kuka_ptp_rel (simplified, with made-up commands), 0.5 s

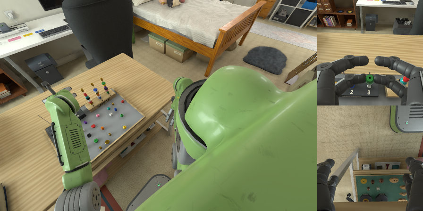R joints 51 -33 65 81 118 150 -22, 286 -449 -5, 0 0 -100, 1 100 0, 126, tips 18 -74 147, 18 74 147, -18 74 147, -18 -74 147. L joints -28 8 50 62 132 78 -86, 709 -29 197, 87 -1 -50, -2 -100 0, 9, tips 18 14 129, 18 -10 129, -18 -13 131, -18 14 130. Torso joints 637. Base. Camera 82 -56 675, 40 -44 -81, -74 -68 0

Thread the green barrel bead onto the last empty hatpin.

R: PTP_REL {A1 0.06, A2 -0.12, A3 0.06, A4 0.10, A5 0.01, A6 0.02, A7 -0.06}
L: PTP_REL {A1 1.11, A2 4.30, A3 -2.76, A4 -3.62, A5 1.53, A6 -2.89, A7 1.06}
L: GRIP(8.4)
